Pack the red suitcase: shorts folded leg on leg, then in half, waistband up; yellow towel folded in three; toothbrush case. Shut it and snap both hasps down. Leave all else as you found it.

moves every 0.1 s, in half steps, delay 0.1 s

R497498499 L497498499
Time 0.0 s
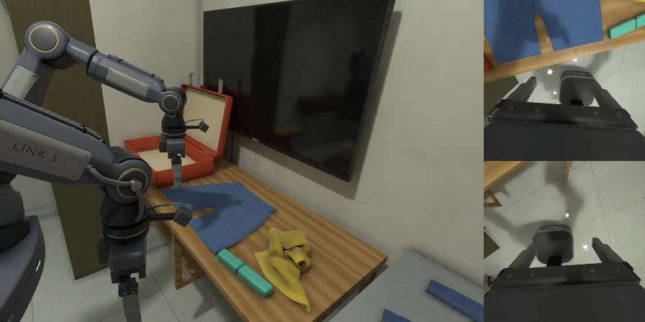C523 R459606336500600500530500405110e414502290 L455597434500600500530500405110e382509429

B502503501
B508509505
B517518509
B525528513
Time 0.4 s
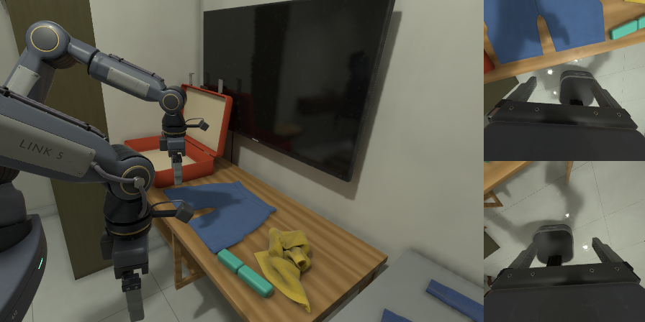C523 R461606342500600500532500405110e417502296 L455597439500600500532500405110e383509434

B531536517
B536541520
B539545522
L499498498 B542548524
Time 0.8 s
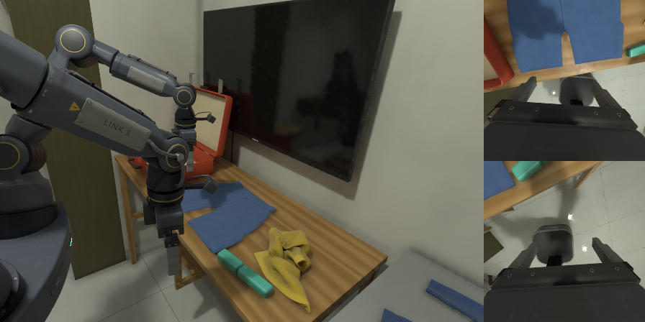C523 R470606370500600500537500407110e429502321 L459597467500600500537500407110e387509457

B542550525
R498500501 B541548523
B539545522
B535539520
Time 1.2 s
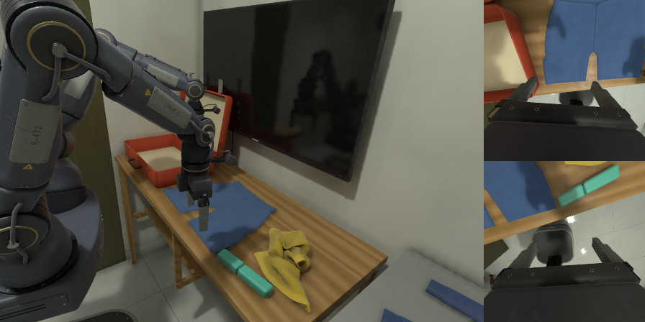C523 R478606404500600500544500410110e440502352 L460597500500600500544500410110e389509485

B528532516
B522525512
B513515507
B506506503
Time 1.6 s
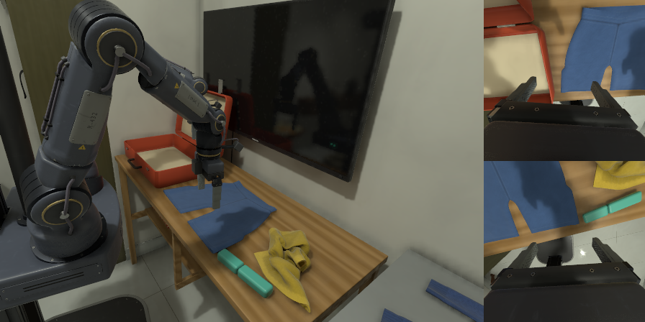C523 R481606423500600500547500412110e446502369 L460598518500600500547500412110e389508500

hold
hold
hold
hold
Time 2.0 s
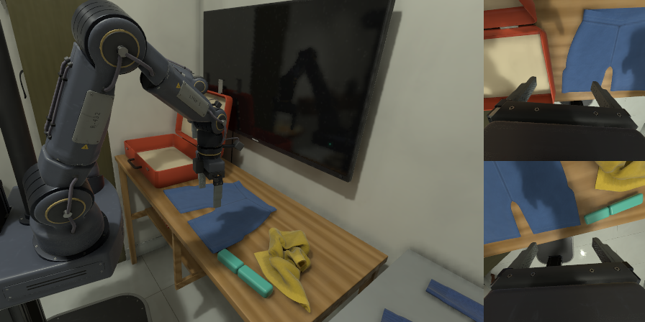C523 R482606422500600500547500412110e446502369 L460597518500600500547500412110e389509500

hold
hold
hold
R499502498 L504498495
R499504498500500500495 L515500490501500497495
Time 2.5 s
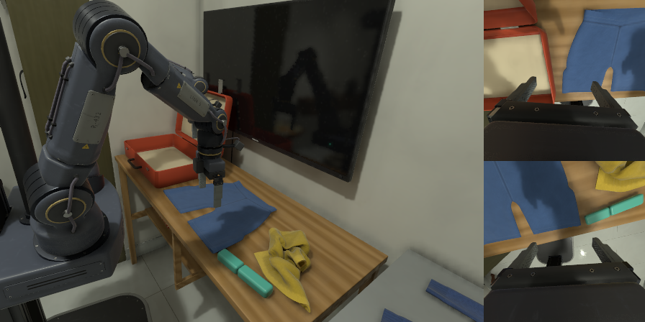C523 R482606423500600500547500412110e446502369 L460597518500600500547500412110e390509500

R501510497 L529500482502500496500
R501514497500498500490 L543500475504500495488
R502520496 L558504465503502493500
R502524496500498500492 L567508460505502492490
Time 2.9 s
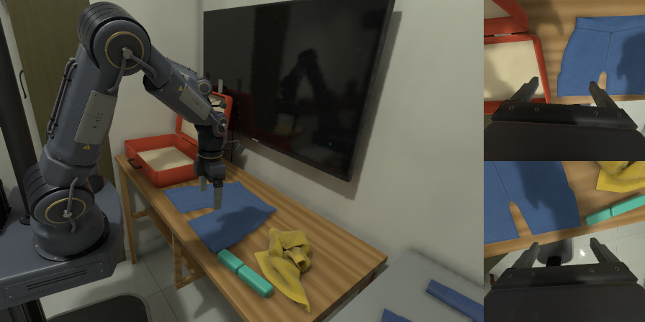C523 R482610422500600500548500412100e448503370 L470598513503600502547500412098e396511499

R502526496500496500500 L571512459504502491500
R501526494500496500495 L571516459504502491494
R502528496 L569518459505500490500
R502526496502498499494 L567520460505500490493
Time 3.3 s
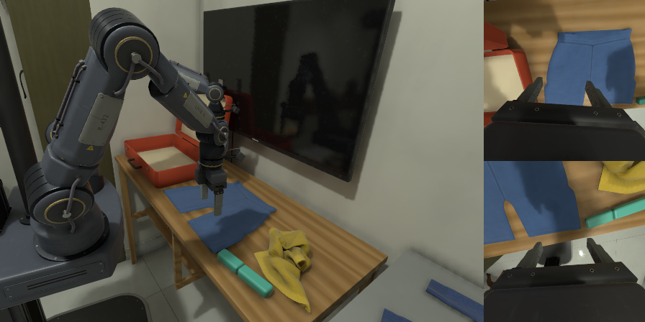C523 R483616421499600500550500413089e451505373 L485602504510599505546500411086e406515494

R501526494502496499500 L565524461505502490500
R501526494500496500494 L563526465504502491494
R502526496 L560528464504500491500
R503526498499498498495 L560530464505500490493
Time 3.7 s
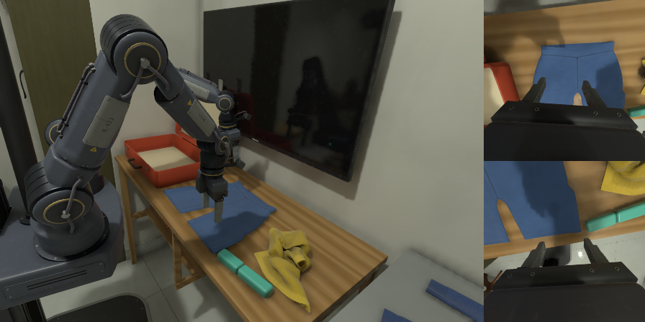C523 R484622421500600500552500414077e454507375 L500608496516598508545500411073e417521489

R502528496500496500500 L558530465505502490500
R502526496500496500494 L553530468505502490494
R502526496 L553534468504502491500
R502526496500498500494 L551534468504500491494
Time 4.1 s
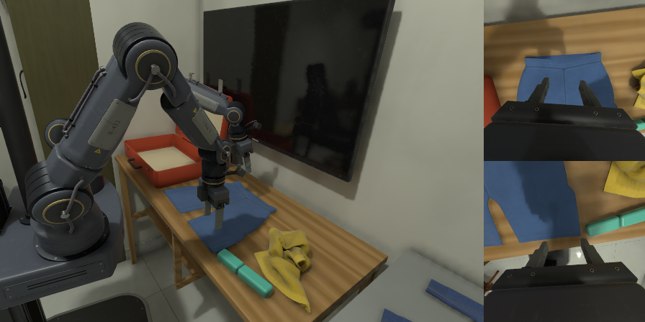C523 R485628420500600500554500416066e457509377 L512615489523597511544500410060e426529483

R502526496 L547536470504500491500
R502526496502498499494 L547538470504502491497
R502526496502496499500 L546542471505502492500
R502526496500496500495 L542548473505500492496
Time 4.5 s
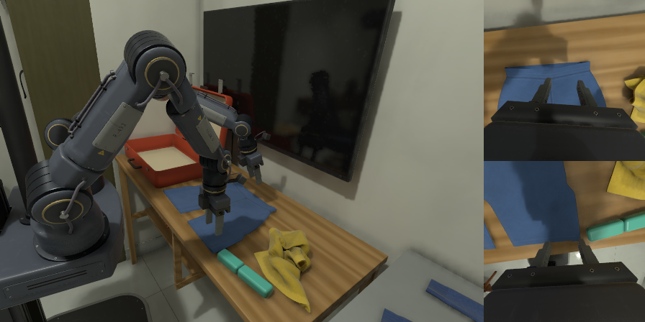C523 R486634419500600500555501417054e461512379 L523624482529595514544500410051e434538477

R503526498 L539556475503500493500
R503526498499498498496 L537560476501500494500
R501522497 L529554479501500494500
R501516497500498500500 L521544484501500494497
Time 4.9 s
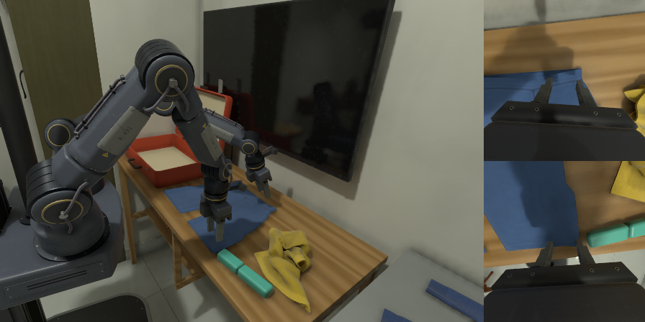C523 R487640418500600500557500418045e464515382 L531636477532593516544500410047e440551472

R499508498 L514526491502500496500
R498504501 L506516494
R497502499 L501506497
hold
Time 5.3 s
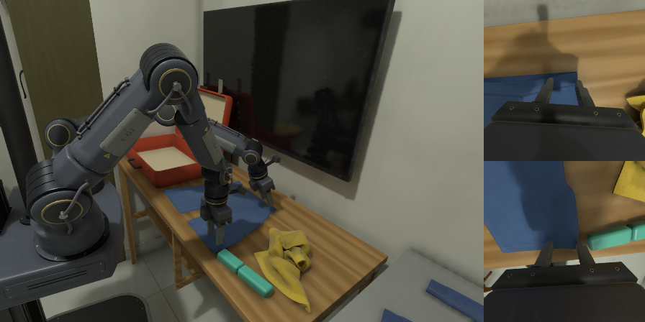C523 R487642418500600500557500418045e465516383 L534641475533593516544500410044e442555470

hold
hold
L498498501
hold
R497496502
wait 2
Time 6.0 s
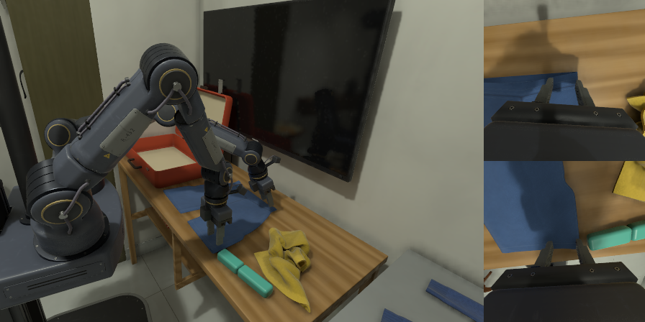C523 R487641418500600500557500418045e465516383 L534641476534593516544500410044e442555470

hold
R497502499 L498502501
R497508499 L498506501
R497514499 L497514502
R498518501 L497518502
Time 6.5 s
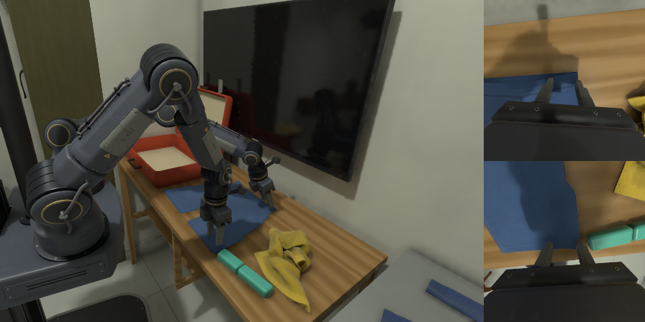C523 R487643418500600500557500418045e466517383 L534642476534593516544500410044e442556470

R498522501 L497522502
R498522501 L498520501
R498516501 L498514501
R497510499 L498508501
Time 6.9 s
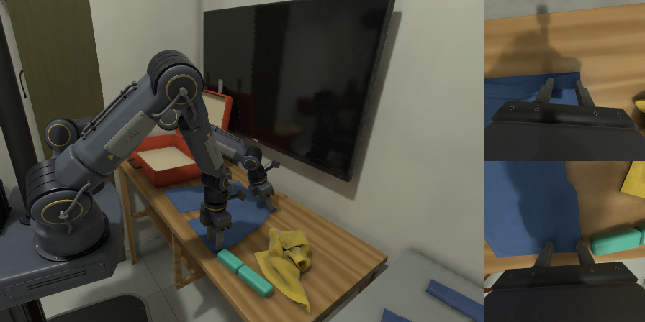C523 R487648418500600500557500418045e468520386 L534647476534593516544500410044e443559470

R498502501500498500497 L497504502
R498500501500498500509
hold
R497500499
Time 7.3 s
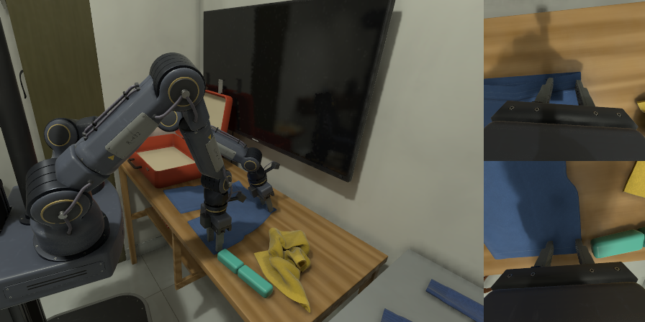C523 R487648418500600500558500418042e468520386 L534647476534593516544500410044e443560470

hold
hold
hold
hold
R497502502499500498495 L497502502500500500495
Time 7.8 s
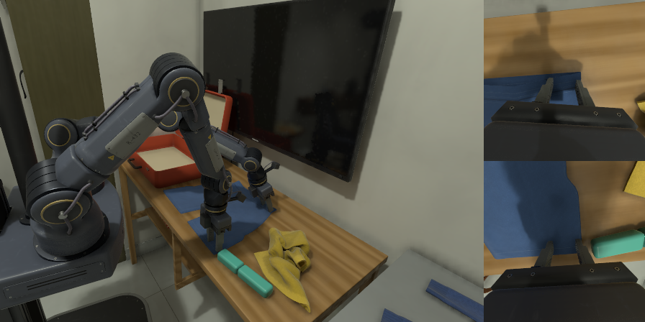C523 R487648418500600500558500418043e468520386 L534647476534593516544500410044e443560470

R495502503499500498490 L496502505500500500490
R495502503500500500490 L496502505500500500490
R495502503500500500490 L494502506500500500490
R495502503500500500496 L494502506
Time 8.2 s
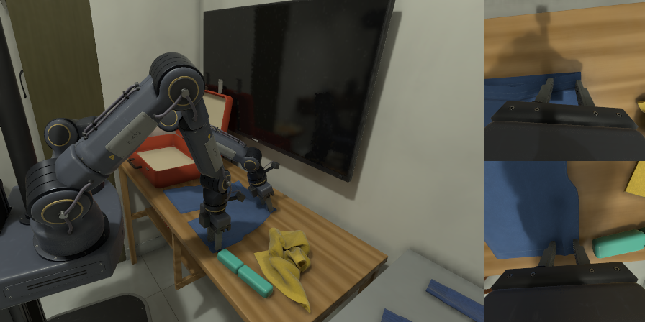C523 R486648419500600500557500418033e468520387 L534647477534593517544500410034e443559471

R495502503500500500491 L496502505500500500490
R495502503 L496502505500500500490
R494502502500500500497 L494502506500500500490
R495502503 L494502506500500500497
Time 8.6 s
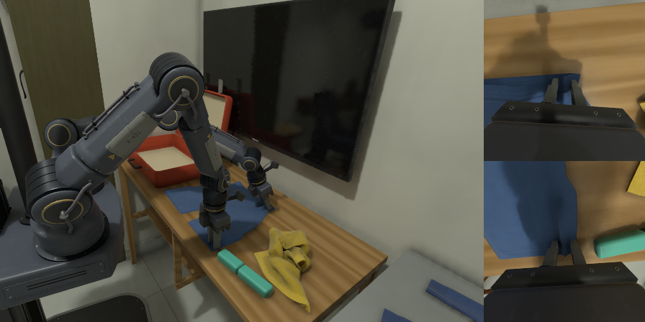C523 R486648420500600500557500418021e468520388 L533647477534593516544500410024e442559471

R495502503498500501495 L495502508500500500492
R493502504
R492502503500500500496 L496502505500500500497
R492502503 L495502508
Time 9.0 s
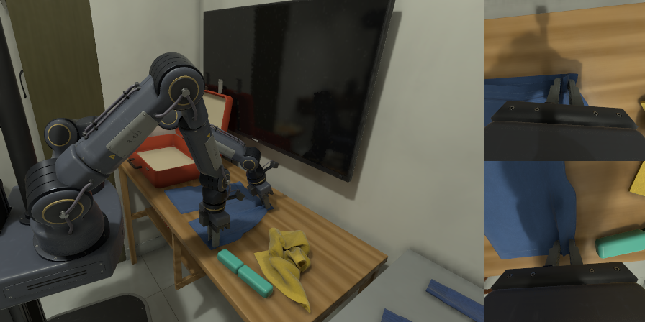C523 R486648420500600500557500418013e468520389 L533647478534593516544500410013e442558472

R493504504500500500493 L495502508500500500493
R493504504500500500493 L494502509500500500493
R493502504 L494504509
R492502505 L494502509
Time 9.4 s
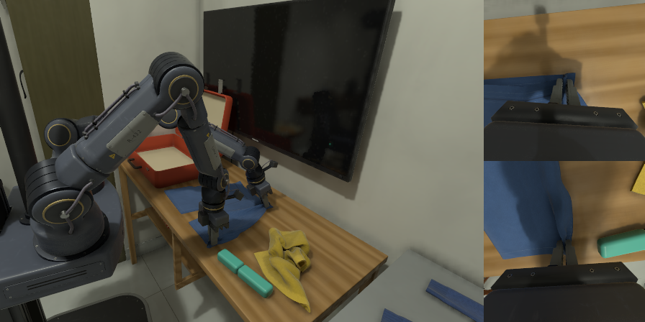C523 R485648421501600500557500418005e467520389 L532647479534593516544499410008e442558473

R492504505 L494502509
hold
hold
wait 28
R496494500 L497498502
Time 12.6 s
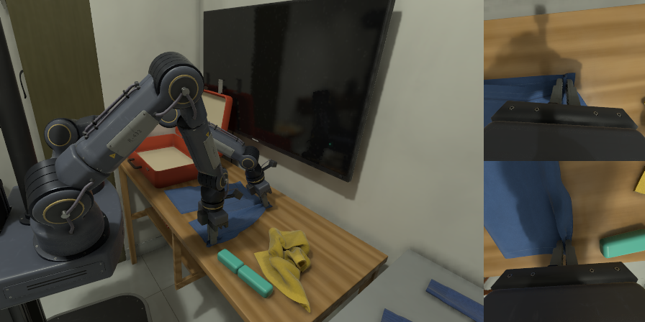C523 R485648422501600500557500418005e467520390 L532647480534593516544499410008e442557473

R495486503 L497492502500498500500
R489474509 L495486503497498499500
R485464517501500497500 L493478507496498498500
R479454527 L488472515493498497500
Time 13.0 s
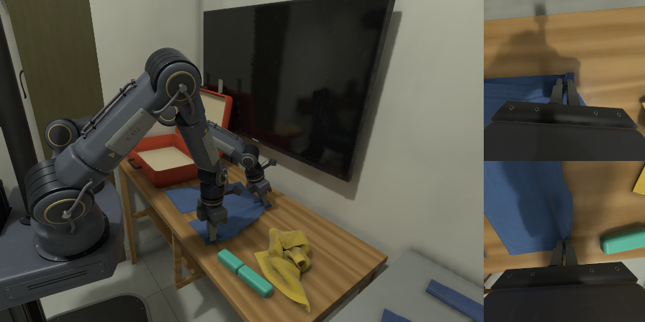C523 R483643424501600500557500418005e464517389 L531645481534593515545498411008e441554474

R473448536500500496500 L486470519493498497500
R469446541501498494500 L485472521492498498500
R468448544 L482472521492498498500
R467452545501500497500 L483472522492498495500
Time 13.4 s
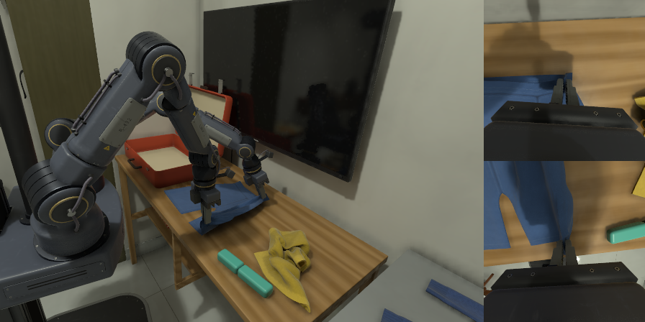C523 R477632433504600501558498418005e456510389 L528639485536593510546492412006e437548480

R466456547500500496500 L483474522491498496490
R464458549501500494500 L480476525492498498500
R464460549501500494500 L480478525492498498500
R463464550502500496500 L482480523491498496500
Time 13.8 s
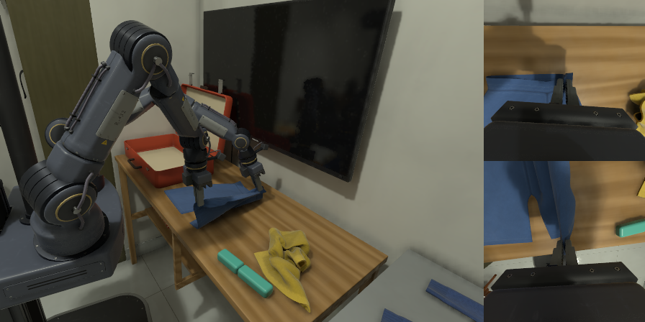C523 R470623443508600502558497418005e448506392 L525634490538593505547485413005e433543487

R460468553502500496500e481496519 L481482526491496496500
R459474555 L479484527492496498500
R460482556500500496500 L479486527492498498500
R460496556501500494500 L479494527493498497500
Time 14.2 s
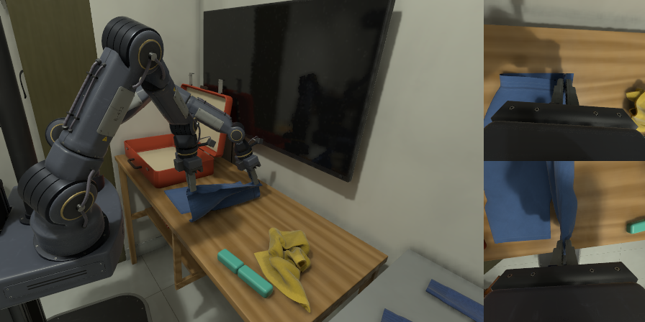C523 R462617455511599502557496418005e444505398 L521630496539592500549479415005e428539494

R459508555 L478502526492498495500e481502541
R460516553502500496500 L479508527491496496500
R462522552501500494500 L481512526491496496500
R463528550501498494500 L482512523492498498500
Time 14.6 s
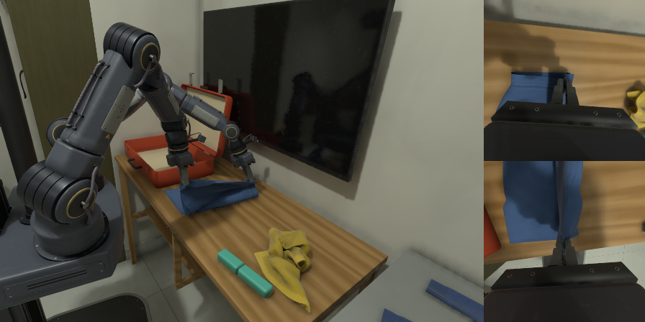C523 R454621467514599503557494418005e439508409 L517632502542591495550472418005e424540502

R463532550502498496500 L482514523492498498500
R464534549502500496500 L483516522491498496500
R467536545502500496500 L483518522491498496500
R466540543501500494500 L482520521492496495500
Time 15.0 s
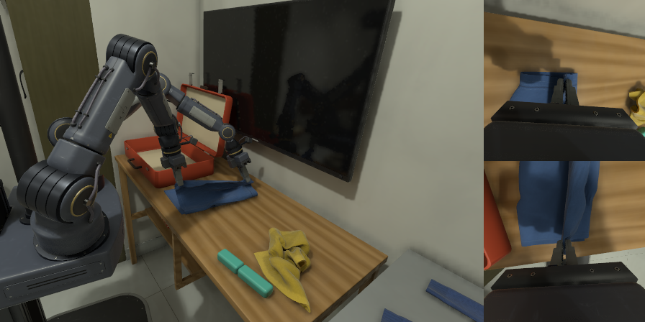C523 R446628478517598504557493418005e434514421 L513636507543590489550466420005e421542509

R467544542 L484522520493496497500
R469546541502500496500 L486522519492498498500
R473548536502500496500 L487524517491498496500
R475544528502498496500 L490522514493498497500
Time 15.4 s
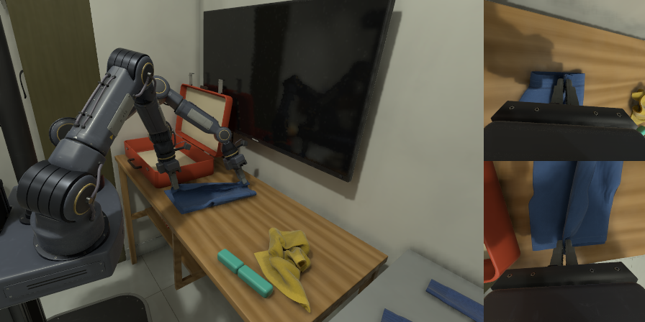C523 R440639487521598504557492418005e427522433 L510641512545588485551461424005e418546515

R481536519 L494518509495498496500
R488524510502500499500 L498510504496498498500
R493514504 L499506503
hold
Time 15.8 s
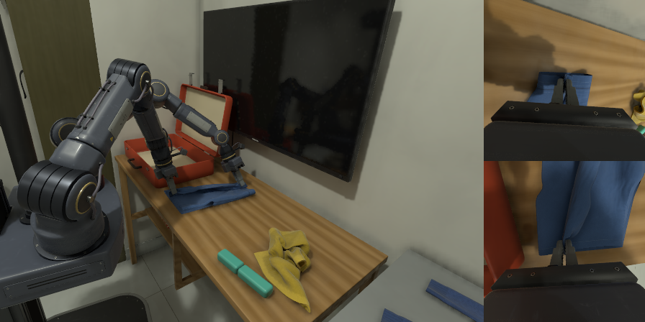C523 R438645490522597505557491418005e424527438 L508644514546587482551458425005e416549518

R496500498
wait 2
R494498494 L501496497
R490496492500500500509 L500496496502498499510
R490496492 L500494496
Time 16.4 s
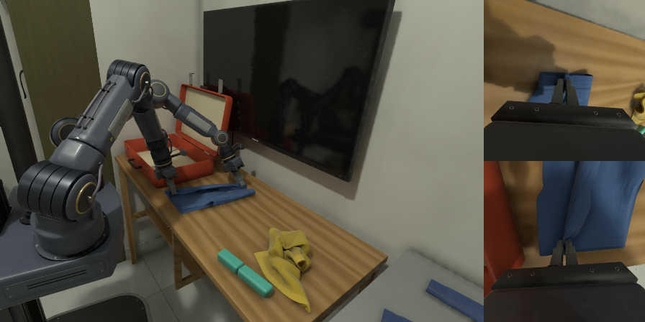C523 R437645490523597505557491418005e423527438 L508644514546587483552458425005e416549518

R490496495500498500519 L498494497499500498519
R490494499 L497494502
R489492505499500503523 L493496507500500500520
R491492508 L489496509
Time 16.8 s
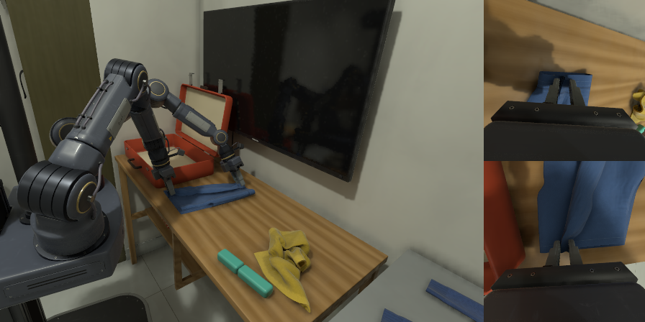C523 R435644490523597505557491419030e423526438 L508644514547587482551457426030e415549519

R490494511500500500504 L488496510502500499504
R487494513 L487494513
R485494514 L485494514
R485494517 L486494516
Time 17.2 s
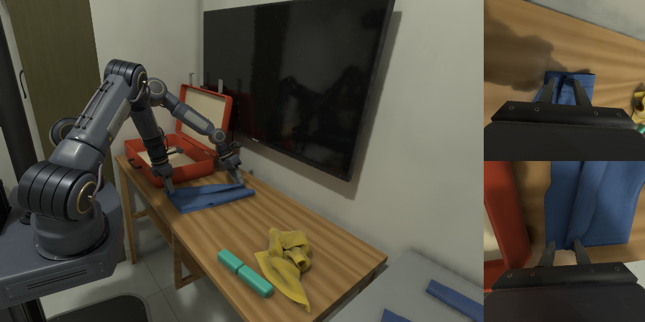C523 R433643493522597505557491419036e421527439 L505643517547587483551458425036e413548521

R485494514 L487494513
R491494508 L493496507
L497498499
hold
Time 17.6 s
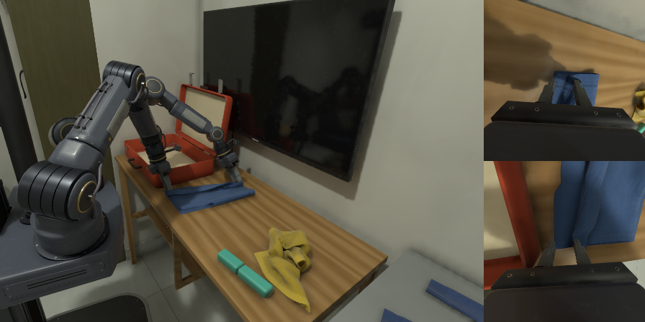C523 R430642496522597505557491419036e420528439 L503643520547587483551458425036e411547522

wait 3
R501500497 L498496497
R502500496
hold
hold
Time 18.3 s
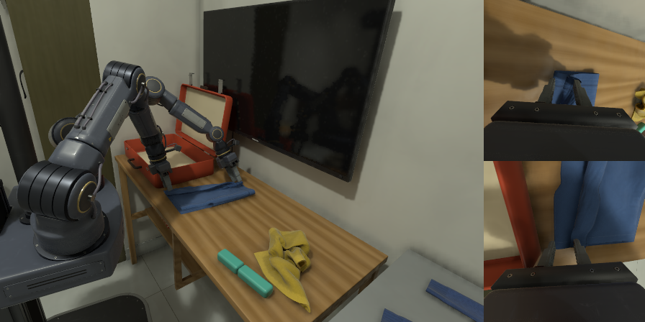C523 R431643496522597505557491419036e420528439 L503642520547587483551458425036e411547522

hold
R496498500 L497500502
R493500504 L493502507
R491502508 L489504512
R491502508e504510507 L485504514
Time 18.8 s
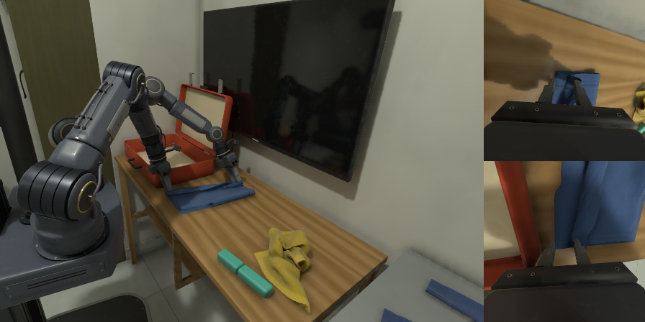C523 R430643497522597505557491419036e420529440 L502643521547587483551458425036e410548523

R491500508 L484502515
R491498508 L485500517
R489494509 L483494518
R489490509 L485484517
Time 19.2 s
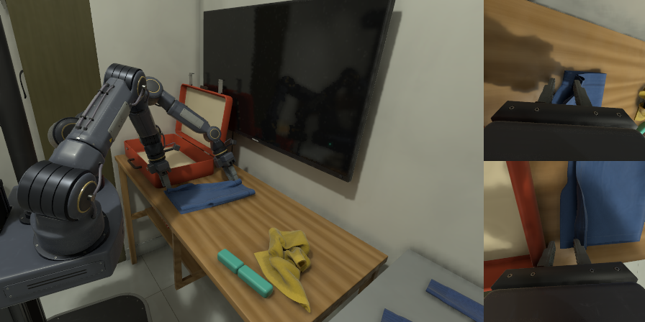C523 R429643499522597505557491419035e420530441 L499644525547587483551458425036e407548525

R489480512 L484476515
R494470509 L485468510
R500462504 L484464501
R508460497 L486464497
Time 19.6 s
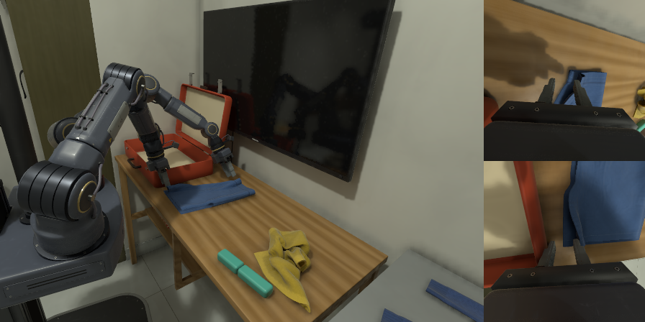C523 R428639500522597505558491419035e420528439 L495638528547587483551457425036e403543526

R515466490 L486468492
R519474488 L489474490
R512486490 L493484493
R504494495
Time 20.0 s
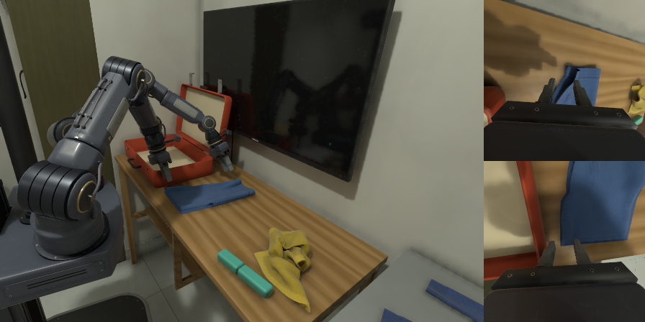C523 R431633499522597505557491419036e422524436 L493632527547587483551458425036e400539525

hold
hold
hold
R503498493500498500500 L498496497499498503500
R509496487503494501500 L495494496499494506500
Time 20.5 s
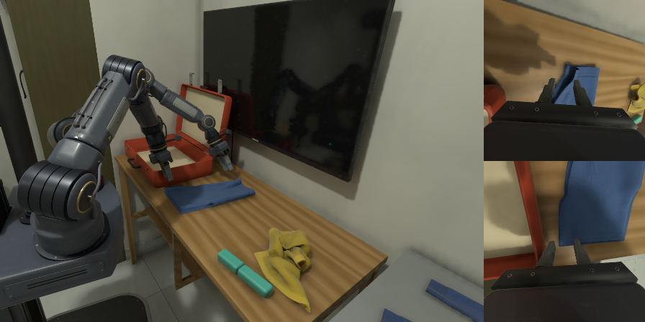C523 R431633499522597505558491419036e422524436 L492632527547587483552458426036e400538525

R519492478503488501500 L491490496499490506500
R528490470503482501503 L486490497498484508503
R539490461503474501500 L479488497497478514500
R548488456504470502505 L478486495495474518504
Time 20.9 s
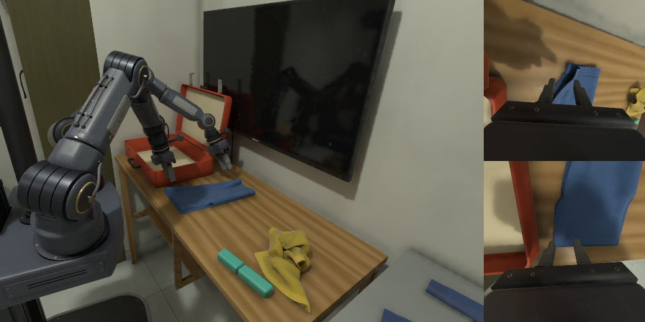C523 R436631494521597509566493425036e428520430 L490631527543589486561460432036e401534521

R552488455506468501500 L477486493495472518500
R550490459506468501504 L474488493495472518500
R546492461504468502500 L474490493495472518500
R547494466504468502500 L476492492496472519503
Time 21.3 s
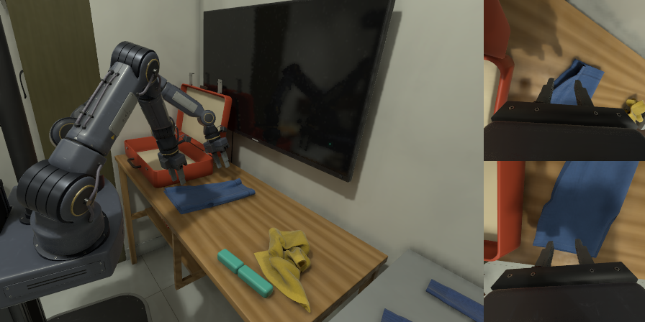C523 R447629485517597517582496443042e439515420 L485628526533594490578466448040e403528515

R546496468506466501500 L478494488496472519500
R542496473506468501503 L478494488496472517500
R538496478504468500500 L478496488496472517500
R537496484504466500500 L477498486495472518504
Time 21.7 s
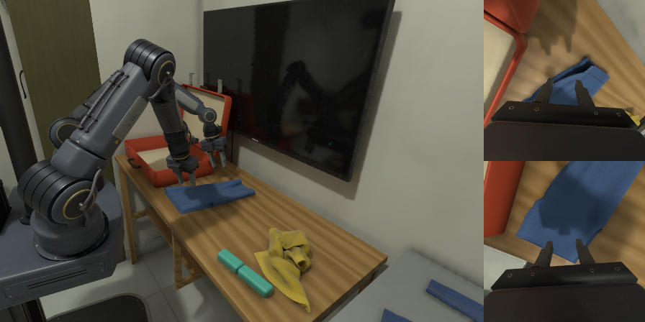C523 R457629479510597524594499465045e451515410 L480627524523597493591476467043e406525509

R535498487504468502500 L479500485495472515500
R534500490504468502503 L479500485496470512500e505496490
R532502491503466501500 L482502483496468509500
R533504496503466501500 L482504483497468507503
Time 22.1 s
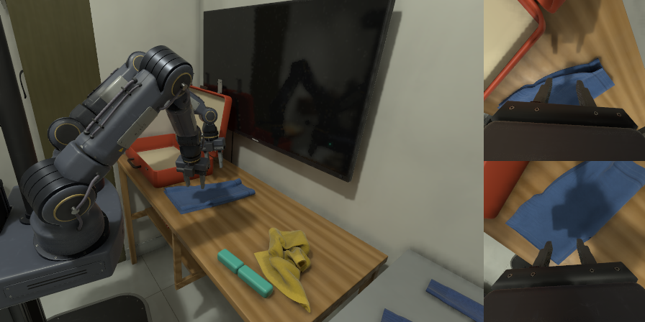C523 R464629477503596528599500489048e463520401 L476628521514599493598485489047e407523506

R534506497503468501500 L484506482497468507500
R535510499503468501503 L484510482497468507500
R536512501503466501500 L484512479497466507500
R534512502504468500500 L484514479497468507503
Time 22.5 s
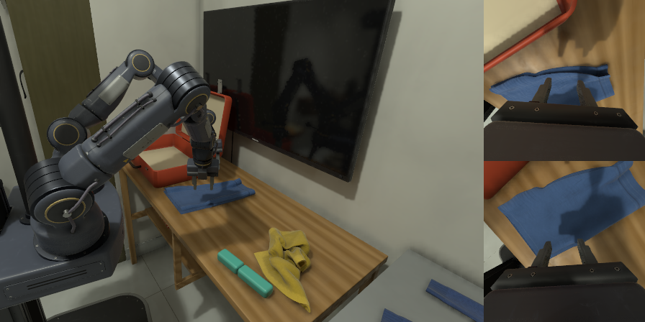C523 R472631477495595530599501514051e473529396 L473630517511599494599490514050e408521502

R534514505504468500500 L486516478497468507500
R534516509503468501503 L486518478497468507500
R534518512503468501500 L487522475497468507500
R530520514503468501500 L488522474499468506500
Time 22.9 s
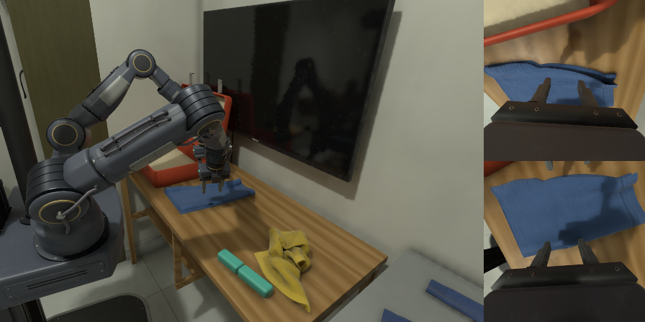C523 R480634478487595530593501538054e481540394 L470634513507600494592496538053e411521499

R526518514503472501500 L489520479498472504500
R519512512503478501500 L491514482498480504503
R513508509502486499500 L493510488499486503500
R508504505502492499500 L496506490498492501500
